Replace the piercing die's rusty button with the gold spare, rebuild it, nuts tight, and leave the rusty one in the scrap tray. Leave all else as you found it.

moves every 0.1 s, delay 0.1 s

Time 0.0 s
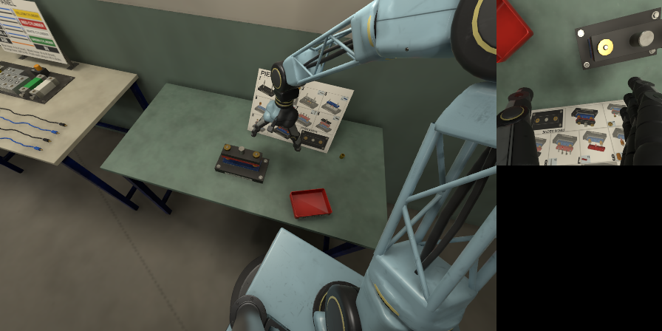C559 R532656378500600500415500553152t500408676i530590678m500590678r470590678e564514295

hold
Ri500503499r500503499
Ri500513494r500513494
Ri500520490r500520490
Ri500528483r500528483
Ri500522485r500522485
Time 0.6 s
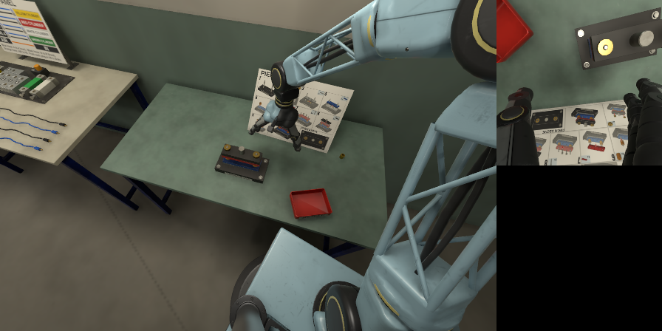C559 R532656378500600500415500553152t500408676i530611668m500590678r470611668e564514295

Ri500512491r500512491
Ri500506495r500506495
hold
hold
R499499499500505500500t500504500m500497500
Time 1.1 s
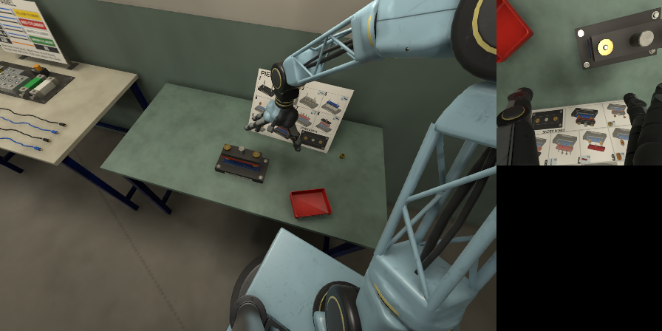C559 R532656378500600500415500553152t500407676i530623658m500590678r470623658e564514295

R496499498500513500500t500507500m500493500
R494499497500518500500t500510500m500490500
R494499496500520500500t500510499m500490499
R495498496500519500500t500510499m500490499
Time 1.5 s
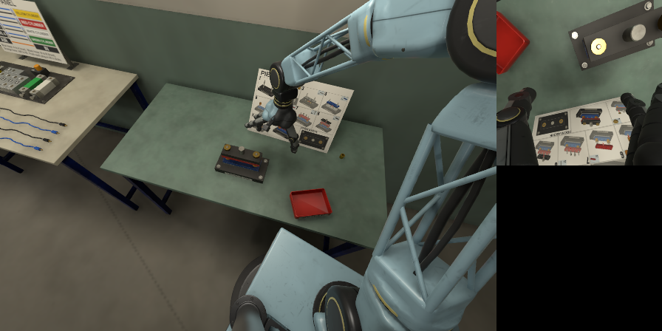C559 R530656377500600500425500566145t500414676i530623658m500583679r470623658e562514294

R494498496500519500500t500508500m500490500
R494499496500519500500t500507500m500490500
R494499497500519500500t500506500m500489500
R494498497500520500500t500507500m500489500
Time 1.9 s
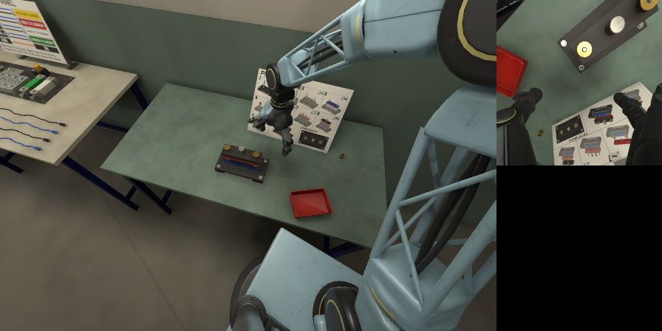C559 R527656375500600500450500587119t500426676i530623658m500568678r470623658e558513292

R494498497500520500500t500507500m500489500
R494498496500519500500t500508499m500489500
R495498496500519500500t500508500m500488500
R494499496500519500500t500509500m500488500
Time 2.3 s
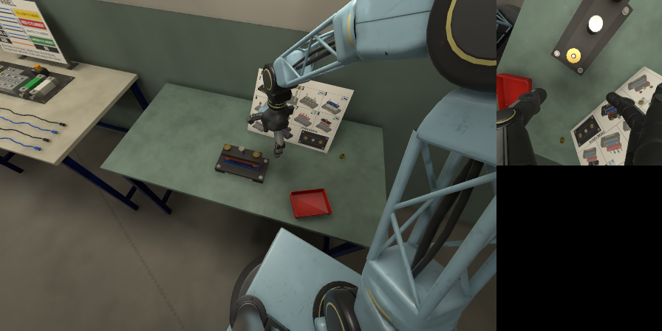C559 R525655374500600500478500598097t500434676i530623658m500555678r470623658e554512290

R494499497500519500500t500509500m500488500
R494499497500519500500t500509500m500488500
R495498496500519500500t500509500m500488500
R494498496500519500500t500509500m500489500
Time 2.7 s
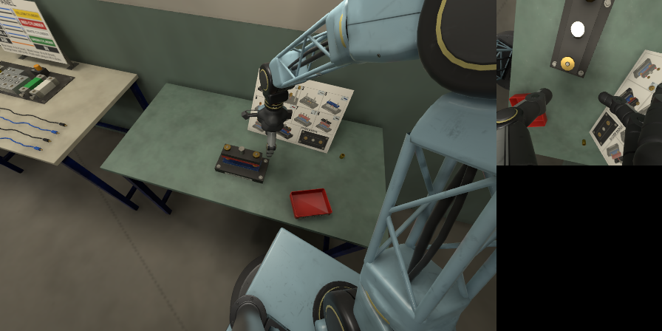C559 R523654373500600500503500600077t500442676i530623658m500542678r470623658e552511289

R494499497500519500500t500510500m500495500
R494499497500519500500t500511500m500496500
R494499496500519500500t500511500
R494498496500519500500t500512500
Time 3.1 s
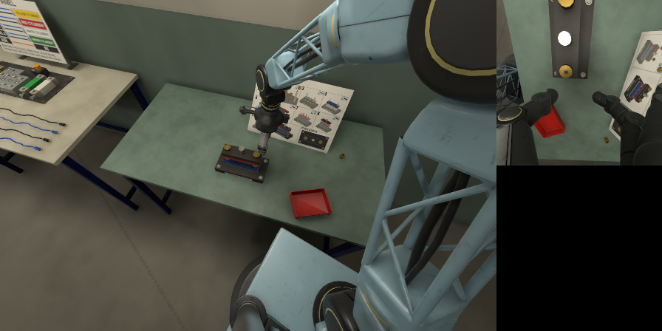C559 R520654371500600500532500595057t500453676i530623658m500533678r470623658e549511288

R494498496500519500500t500501500m500498500
R495498497500520500500t500508498i500499501m500486496r500499501
R494499497500520500500t500502500i500501499m500501500r500501499
R494499497500519500500t500505500
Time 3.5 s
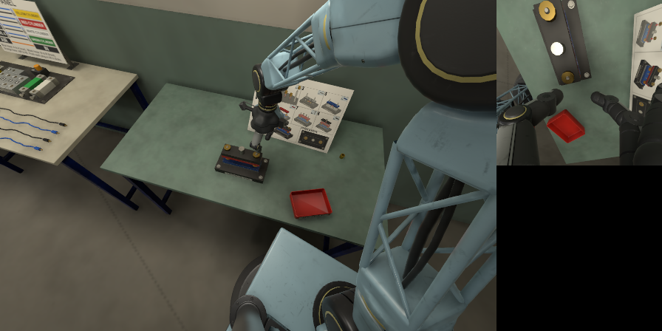C559 R517653370500600500558500581044t500461676i530623658m500528677r470623658e546510286

R494499496500519500500i500502498m500507502r500502498
R495498496500519500500t500503500
R494498496500519500500
R494499497500519500500i500503497r500503497
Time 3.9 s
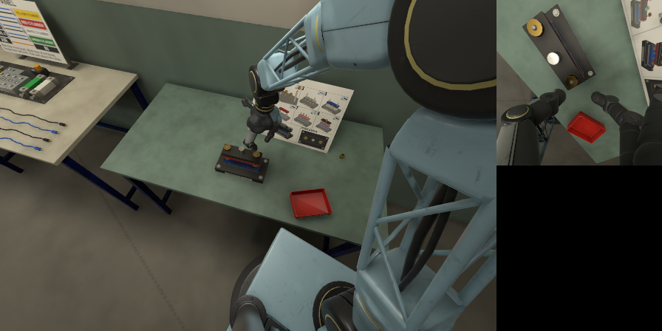C559 R515653368500600500581500558042t500466676i530622659m500531678r470622659e543510284

R494499497500519500500
R495498497500519500500
R494498496500519500500
R495499497500514500500
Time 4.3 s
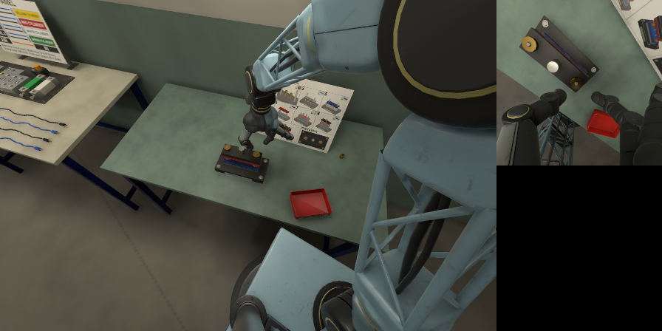C559 R512652367500600500595500532042t500466676i530622659m500531678r470622659e540510282

R498500499500506500500
hold
R501500500500500500500
hold
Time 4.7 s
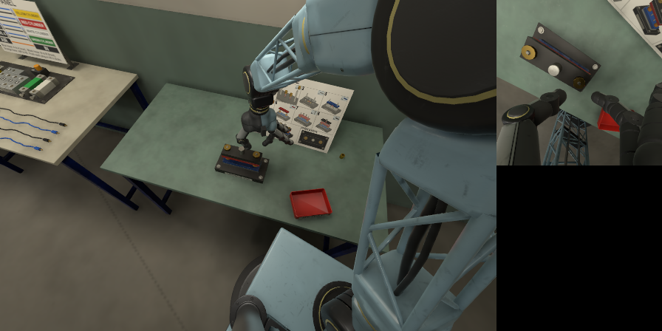C559 R511652366500600500597500523042t500466676i530622659m500531678r470622659e540510282

hold
R500505500
R500515500
R500525500
R500532500
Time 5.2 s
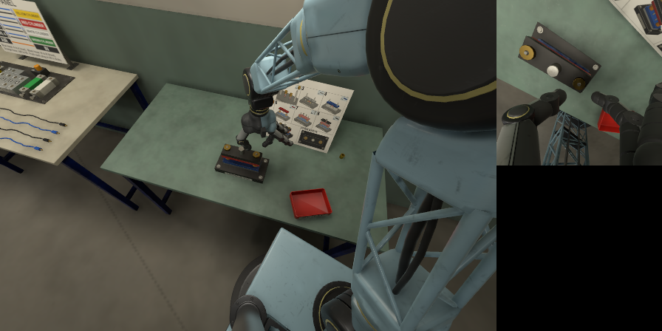C559 R511655366500600500597500523042t500466676i530622659m500531678r470622659e539511284

R501529499
R501522499i500502498r500502498
R500512500t500504500m500496500
R500506500t500507500m500493500
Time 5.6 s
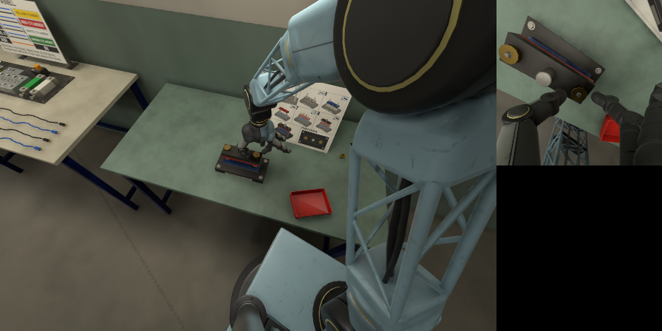C559 R511667366500600500597500523042t500466676i530622659m500531678r470622659e536515290

Rt500510500i500503497m500494500r500503497
Rt500505500m500495500
Rt500505500m500495500
Rt500503499i500503497m500495499r500503497
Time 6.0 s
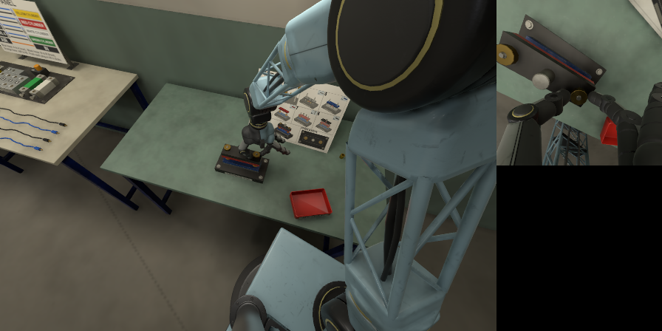C559 R511668366500600500597500523028t500473676i530621660m500524678r470621660e536515291

Rt500513495i500501499m500481492r500501499
Rt500522491i500497502m500468485r500497502
Rt500522491i500494505m500468485r500494505
R500499500500488500500t500523491i500493505m500468485r500493505
R500499500500468500500i500495503m500467485r500495503
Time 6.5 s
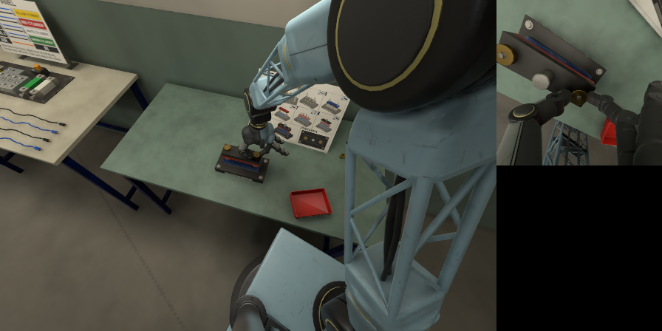C559 R511668366500600500597500525023t500475675i530614666m500522677r470614666e536515292

R500499500500455500500i500496503r500496503
R501499499500451500500t500522491i500493504m500468485r500493504
R501499498500450501500
R500499500500450501500t500520492i500497502m500470487r500497502
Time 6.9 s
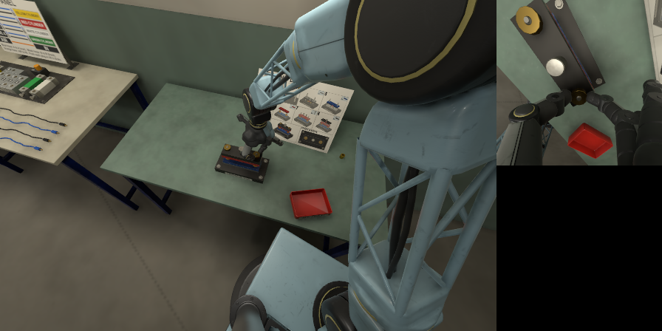C559 R511668366500600500562499578022t500476675i530607671m500521677r470606671e543515294

R500499500500451500500i500496502m500471487r500496502
R500499500500451500500i500496502r500496502
R500499500500451500500t500519493i500497501m500472488r500497501
R500499500500452500500t500511496i500501500m500484494r500501500
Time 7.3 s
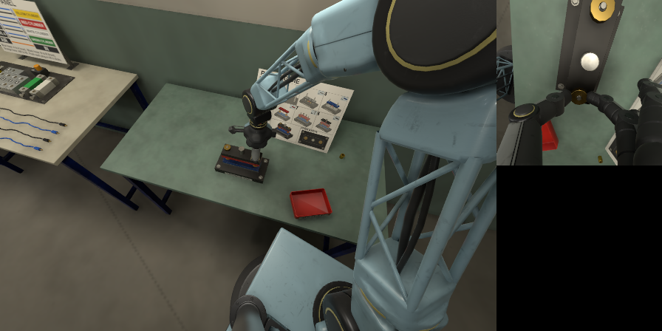C559 R511668366500600500493500600022t500476675i530601674m500521677r470601674e550516297

R500499500500452500500t500501500i500503499m500498500r500503499
R500499500499461501500t500499500i500502499m500501500r500502499
R501500500499496501500
R500500500500531500500t500500499
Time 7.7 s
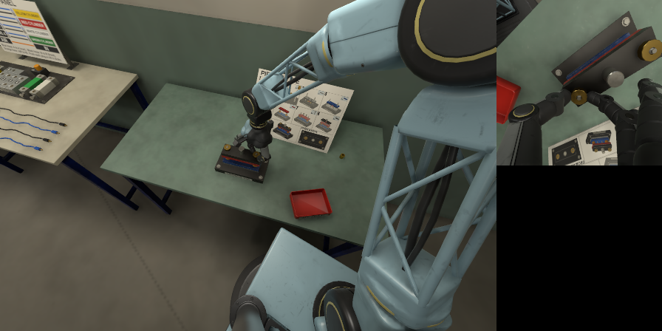C559 R511668366500600500439500579026t500474676i530603673m500523678r470604673e555517299

R499500499500547499500t500499500m500500499
R500500499500549500500t500497500m500503500
R501500500500549500500t500496500
R501499500500549500500t500497500m500502500
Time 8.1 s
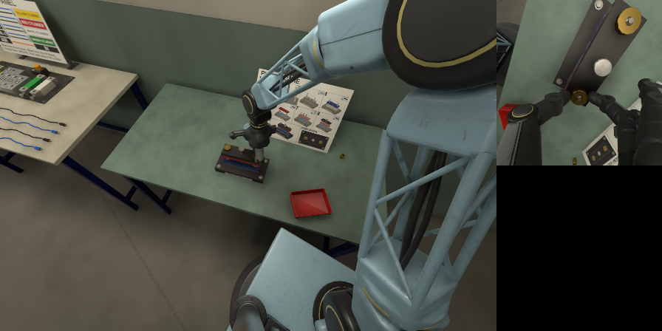C559 R511668366500600500501500600030t500472676i530604672m500525677r470604672e547515296

R500500500500548500500i500510493m500502500r500510493
R500500500500548500500i500514490r500514490
R500500499500548500500t500501500i500519486m500500501r500519486
R500500499500548500500t500504500m500496500
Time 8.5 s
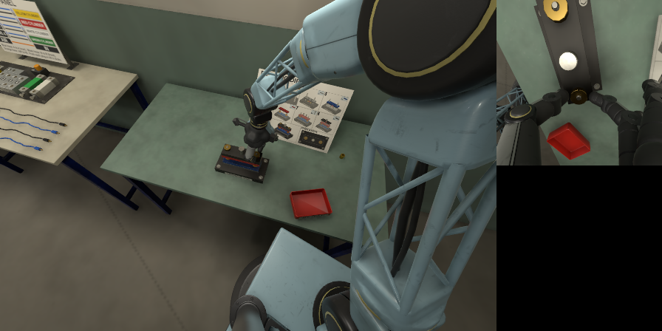C559 R511668366500600500561500580034t500470676i530611667m500527678r470611667e542515294

R500500500500548500500m500496500
R500500500500536500500t500504500m500495500
R500499500500516499500t500504500m500496500
R501499500500491499500t500504499m500493498
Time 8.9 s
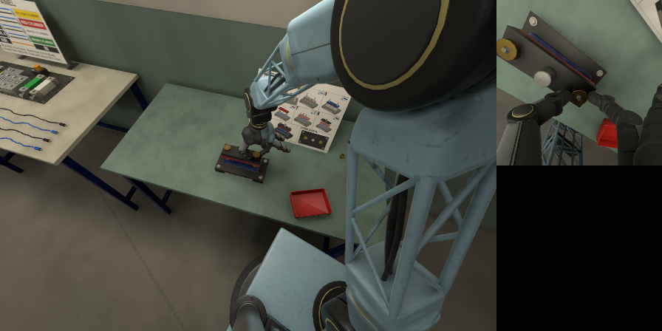C559 R511668366500600500597500523027t500474676i530624657m500524678r470624657e535515291

R500500500500467500500t500514495i500497503m500479491r500497503
R500500500500454500500t500522491i500493506m500466484r500493506
R500499500500451500500i500491508m500468485r500491508
R500499500500451500500t500522491i500492506m500468485r500492506
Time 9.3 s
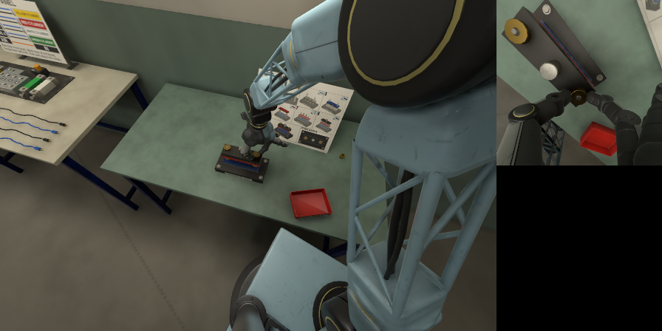C559 R511668366500600500575500566022t500476675i530620661m500521677r470620661e540515293

R500499500500452501500t500521492i500492506r500491506
R500499500500452501500i500494505m500469486r500494505
R500499500500452500500r500498501
R500499500500452500500t500520492i500499500
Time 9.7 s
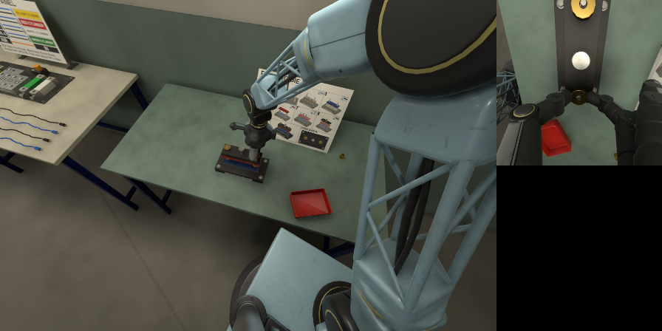C559 R511668366500600500521500598022t500476675i530609670m500521677r470607671e546515295

R500499500500452500500t500511496m500482494r500501500
R501499500500451501500t500501500m500498500r500498502
R501499500500461501500t500499500i500498502m500501500
R500499500500496500500r500499501
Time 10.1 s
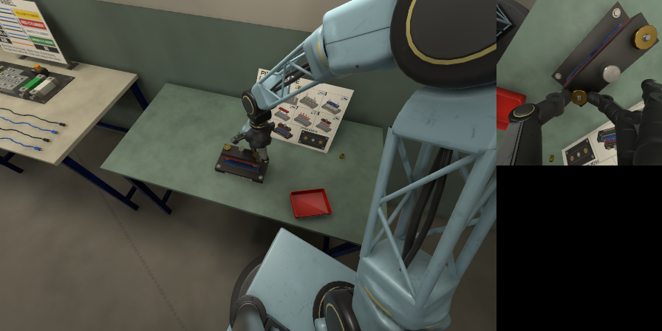C559 R511668366500600500450500587023t500475675i530608670m500522678r470608670e553516298

R500500499499531500500t500499499i500499501m500500499
R499500499499547500500i500501499m500500499
R501500500500549500500t500497500m500502500
R500499500500549500500t500497500i500503498m500502500
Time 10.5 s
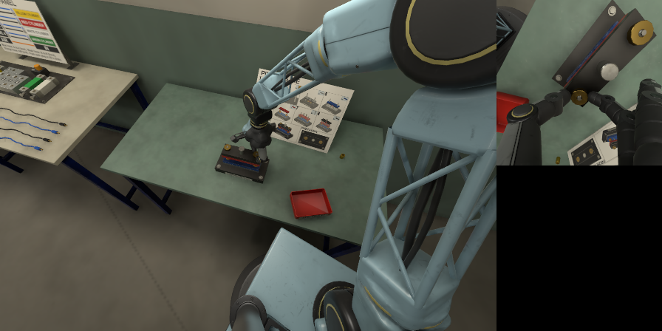C559 R511668366500600500474500597028t500473675i530606672m500525678r470607671e551516297

R500499500500549500500m500502500
R500500500500548499500i500506496m500502500r500508494
R500500500500548499500i500512491m500502500r500507495
R500500500500548500500t500500501i500518486m500500501r500517487
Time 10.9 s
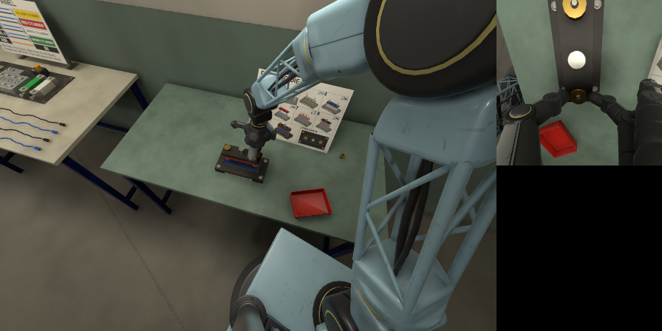C559 R511668366500600500545500589032t500471675i530607671m500526678r470608670e543515294

R501500500500548500500t500503501m500496501
R500500499500548500500
R499500499500536500500t500505500m500494500
R500500500500516500500t500505500
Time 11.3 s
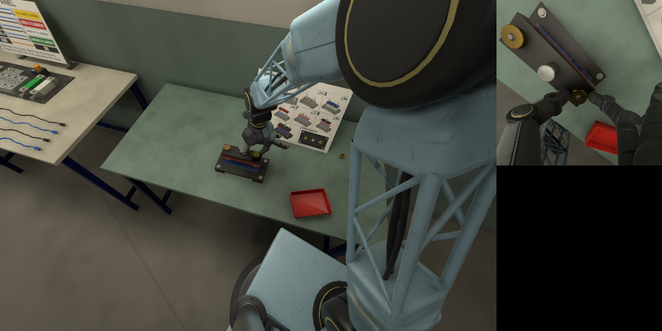C559 R511668366500600500595500530028t500473676i530624658m500524679r470623659e536515291

R501500500500491500500t500506498i500499501m500489496r500500499
R501499500500467500500t500512495i500495504m500479491r500497503
R500499500500454500500t500515494i500491507m500475489r500493506
R500499500500451500500i500492507m500477490r500492506
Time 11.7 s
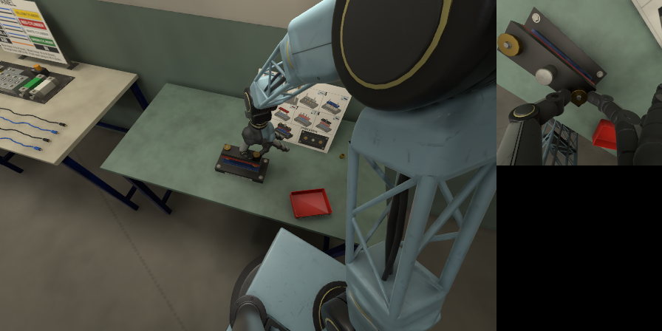C559 R511668366500600500586500551023t500475675i530621660m500521678r470620662e539515293

R500499499501452500500t500517494i500492506m500474489r500492506
R500499499501452500500i500492506m500473489r500493505
R500499500500451500500i500492505r500493505
R500499500499451500500i500492505r500494504
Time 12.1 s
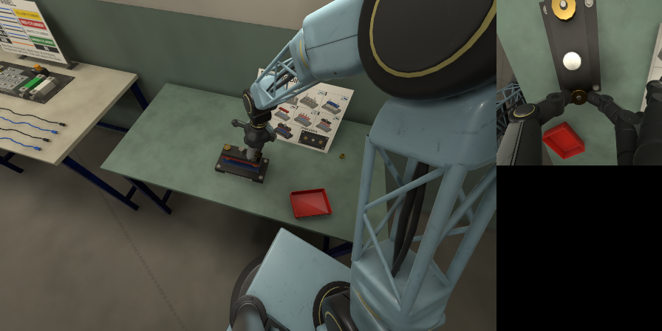C559 R511668366500600501530499595022t500476675i530611668m500522678r470611668e546515295

R501499500500452501500t500516494i500493504m500474489
R501499500500452501500t500509497i500498501m500485495r500500499
R500499500500452500500t500501500i500504498m500498500r500503498
R500499500500456500500t500499500m500500499
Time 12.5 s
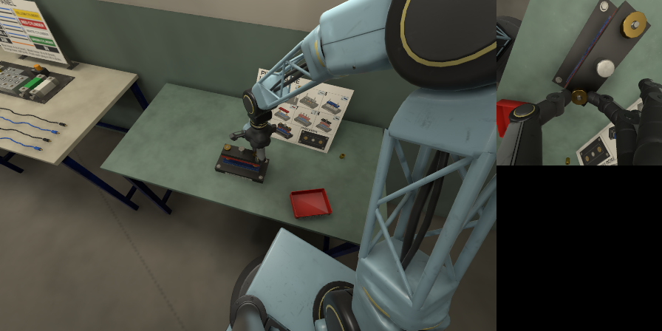C559 R511668366500600500467500594023t500476675i530604672m500522678r470606671e551516297

R500499500500474500500m500501500
Rt500500499
R500500500500499500500t500499500m500501500
Rt500496500m500504500
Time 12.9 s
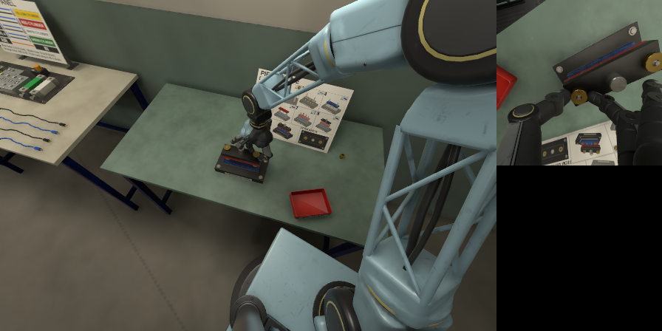C559 R511668366500600500432500573027t500474676i530609669m500524678r470609669e555517299

Rt500496500
Ri500501499r500501499
R500500499500505500500t500499500i500508494m500502500r500508494
R500500499500523500500i500509493r500511491
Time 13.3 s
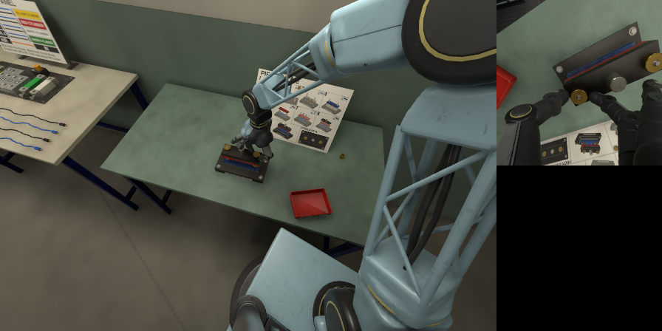C559 R511668366500600500432500573034t500470676i530610669m500527678r470610669e555516299

R500500500500540500500i500511492r500512491
R500499500500547500500i500509493r500508493
R500499500500548500500r500505496
R500500500500549500500t500499500i500503497
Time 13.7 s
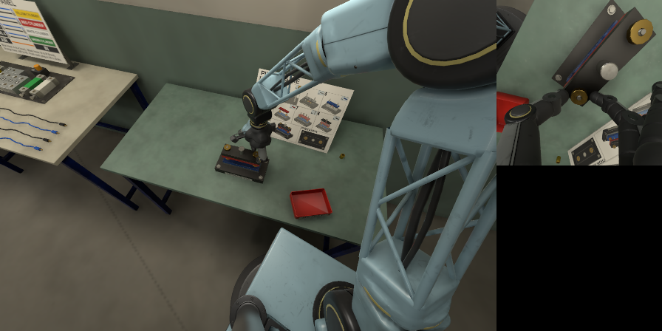C559 R511668366500600500483500599035t500470676i530623659m500528678r470622659e549515296

R500500500500549500500r500502498
R500500500500548500500i500503497
R500500499500548500500
R500500500500548500500t500501500i500504496m500498500
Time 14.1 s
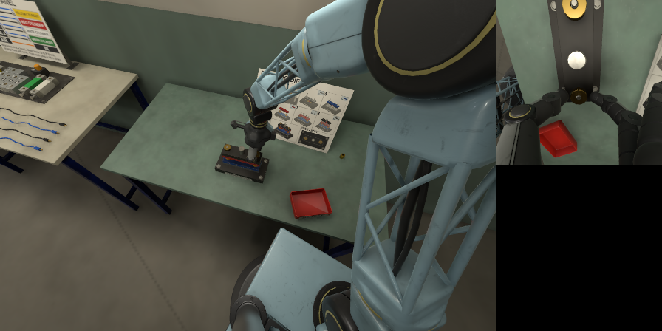C559 R511668366500600500546500589036t500469676i530621661m500528678r470624657e543515294

R500500500500548500500t500505500m500495500
R500500500500548500500m500494500
R500500499500535500500m500494500
R500499500500515499500t500504500
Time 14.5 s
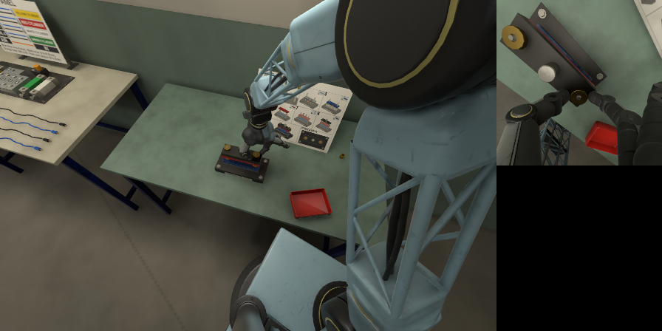C559 R511668366499600500596500529028t500473676i530620661m500524678r470625657e535515291

R500499500500491499500t500501500i500504496m500496499
R500500500500468500500t500505498i500502498m500489496r500496504
R500500500500455500500t500509496i500498502m500483493r500493506
R500499500500451500500t500510497i500495504m500482493r500493506
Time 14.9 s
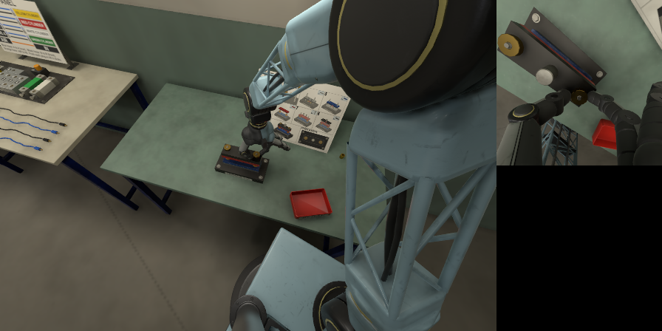C559 R511668366500600500586500551024t500474675i530619662m500522678r470623658e538515292

R499499500500451500500t500511497i500493505m500483494r500492506
R500499500500451501500i500493505r500492506
R500499500500451501500i500493505r500492506
R500499500500452500500i500493505r500492505
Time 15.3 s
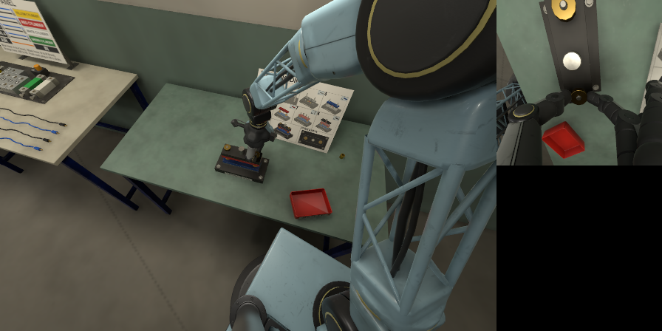C559 R511668366500600500529500596023t500475675i530611668m500522678r470613666e546515295

R500499499500452500500r500492505
R500499499500452500500t500506498i500499500m500490497r500498502
R500499500500452501500t500501500i500503498m500499500r500504498
R500499500500461501500t500499500m500500499r500505497
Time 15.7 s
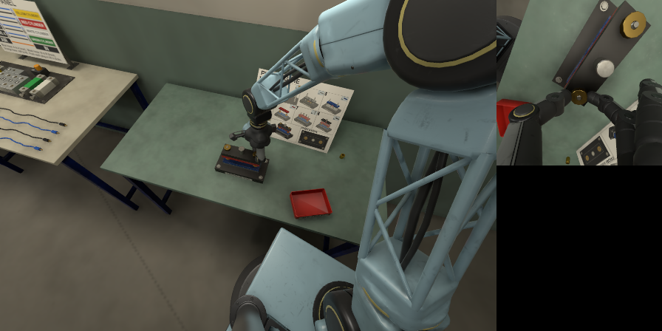C559 R511668366500600500459500591024t500475675i530606672m500522678r470608670e553516298

R500499500500496500500t500499500m500500499r500504497
R500500500500530500500t500499500i500501499m500500499
R499500500499546500500t500499500m500501500
R500500500499549500500t500496499m500504500r500504497
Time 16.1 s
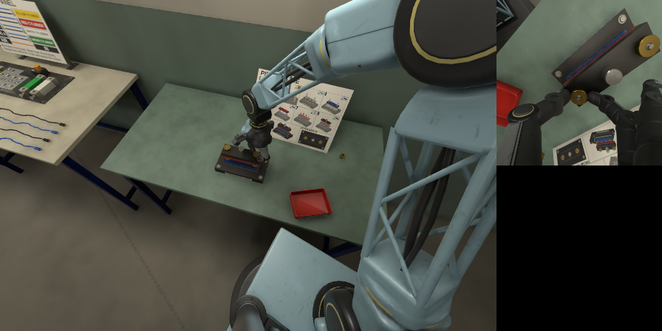C559 R511668366500600500465500594027t500473676i530609669m500524678r470610669e551516297

R501500500500550500500t500495499m500504500r500504497
R500500499500549500500t500497500i500502499
R500500499500548499500i500508494m500502500r500509493
R500500500500548499500i500510492r500507494
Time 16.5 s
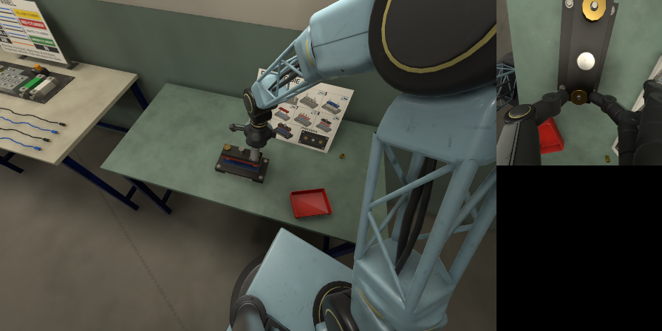C559 R511668366499600500537500593035t500469675i530612668m500528678r470611668e543515294

R500500500500548500500i500511490m500499500r500513489
R501499500500548500500t500504500m500495500
R501500500500548500500
R499500500500536499500t500504500m500495500
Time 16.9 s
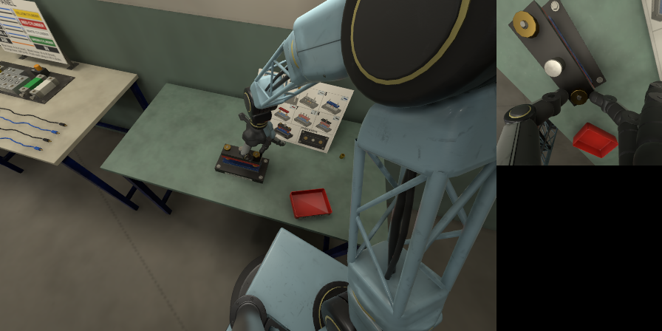C559 R511668366500600500589501545032t500471676i530619662m500526678r470620662e536515291

R500500500500516499500t500504500m500496500
R500499500500491500500t500504500i500506495m500499500
R500499499500467500500t500499500m500498499
R500500500501454500500t500503499i500503497m500491497r500502498
